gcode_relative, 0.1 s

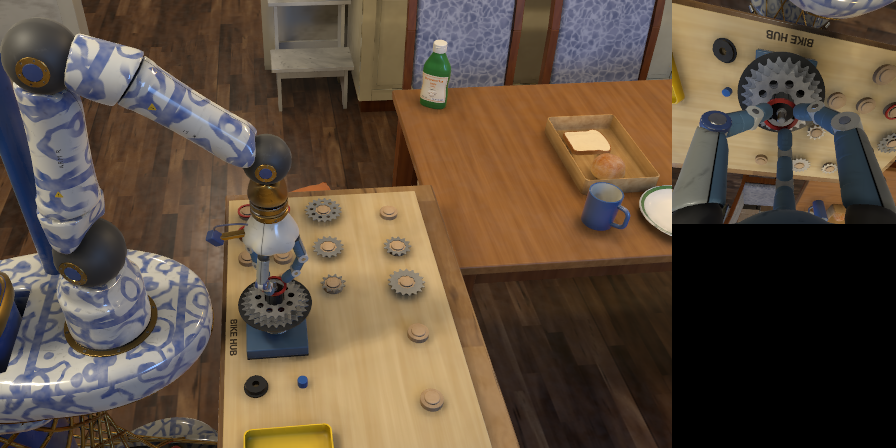R 349 -9 156, 0 0 -100, 35 94 0, 27, tips 0 -23 146, 18 10 146, -18 12 146. Base. Camera 353 -826 995, 9 75 -66, 99 -11 1

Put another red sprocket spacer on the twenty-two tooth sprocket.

G91 G1 X0.0 Y0.5 Z-2.6 A0.0 B0.0 C0.0 S12.5
